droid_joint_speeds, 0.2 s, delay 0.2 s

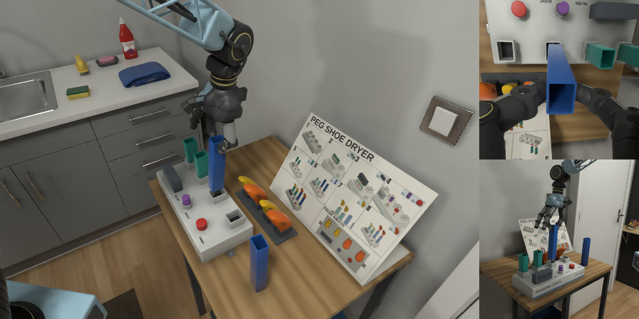R joints 43 17 13 108 7 57 -73, 580 -274 288, 7 15 -99, 77 62 15, 22, tips 0 -23 174, 30 95 176, 0 22 177, -30 95 176. Torso joints 479. Base. Camera -33 -448 753, 75 15 -64, 17 -99 -3

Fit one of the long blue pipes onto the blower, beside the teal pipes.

[0.00, 0.03, 0.00, 0.01, 0.00, -0.05, -0.01, 0.95, 0.000, 0.000, 0.000, 0.000, 0.000, 0.000, 0.000, 0.000, 0.000, 0.000, 0.000, 0.000, 0.000, 0.000, 0.000, 0.00]
